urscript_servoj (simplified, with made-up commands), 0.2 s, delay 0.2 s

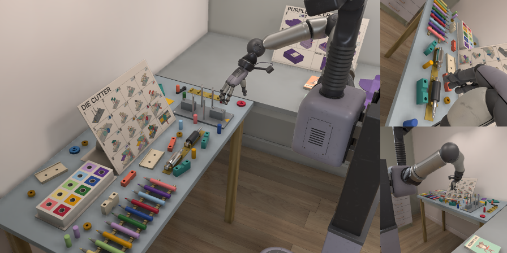R joints 151 62 24 119 -46 -41 -45, 421 -152 187, 0 0 -100, 36 93 0, 81, tips 13 -10 103, 18 89 104, 3 90 105, -11 90 102. Torso joints 764. Base. Camera -143 1045 1007, 44 -68 -59, -84 -54 0
servoj([2.6323, 1.0853, 0.4190, 2.0840, -0.7958, -0.7242, -0.7835])
rq_move(0)
set_thumb([0.013, -0.010, 0.103])
set_index([0.018, 0.089, 0.104])
set_middle([0.003, 0.090, 0.105])
set_ring([-0.011, 0.090, 0.102])
set_torso([0.764])
set_base([0.000, 0.000, 0.0000])

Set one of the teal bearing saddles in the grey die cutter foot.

servoj([2.6491, 1.0900, 0.4100, 2.0979, -0.8046, -0.7230, -0.7728])
set_base([0.063, -0.020, 0.0886])
